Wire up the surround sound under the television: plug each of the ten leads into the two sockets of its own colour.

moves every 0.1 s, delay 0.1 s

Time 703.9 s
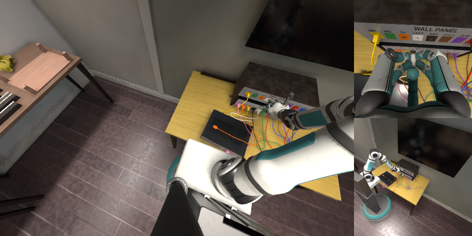C565 R647664348524570568536558427021t500478646i522493647m510508644r512483593l492495642e588536272

R508512512
R503506506
hold
R500499499
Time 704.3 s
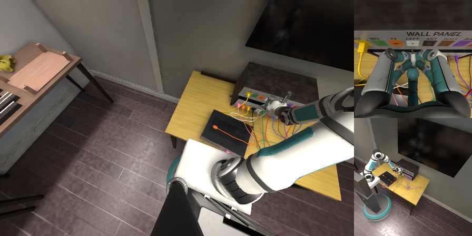C565 R651668352526570567534558426021t500478646i522493647m510508644r512483593l492495642e591539276

hold
hold
hold
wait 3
R501501507495505502500
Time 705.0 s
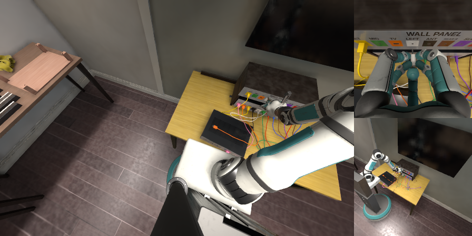C565 R651668352526570567534558426021t500478646i522493647m510508644r512483593l492495642e591539276

R502502513490508503500
R501500512493506502500
R501499506
R502499503
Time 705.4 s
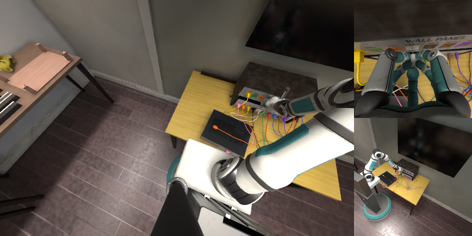C565 R652669356529576558526552419021t500478646i522493647m510508644r512483593l492495642e589539279

R502499504500500500500
R501499503
hold
hold
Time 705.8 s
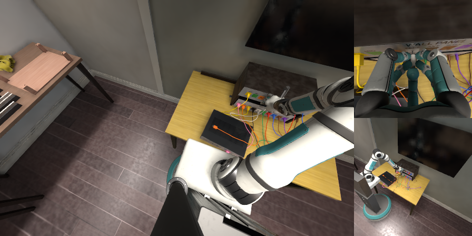C565 R652669358529576558526552418021t500478646i522493647m509508644r512483593l492495642e590540280

hold
hold
R501499502
R502499505
R503499507
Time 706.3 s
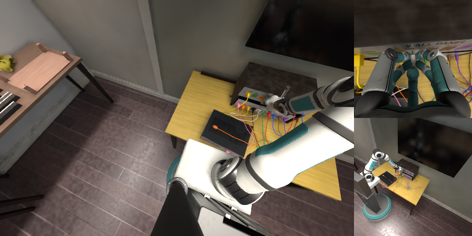C565 R653669359529576557525552418021t500478646i522493647m509509644r512483593l491497642e590540280

R504498509
hold
Rt500498501
R501499502i500499500
